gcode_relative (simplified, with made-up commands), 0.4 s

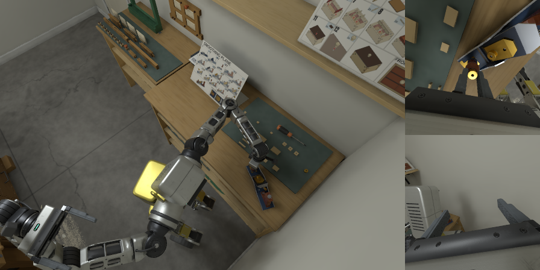R -39 -273 683, 97 6 -24, 8 -99 7, 110. L 337 329 86, 0 0 -100, -23 -97 0, 21. Base. Camera 314 -164 1321, -23 41 -88, 93 37 -7

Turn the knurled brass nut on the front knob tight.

T2 G91 G1 X-0.2 Y0.3 Z-0.2 A0.2 B0.0 C-47.7 S15.7
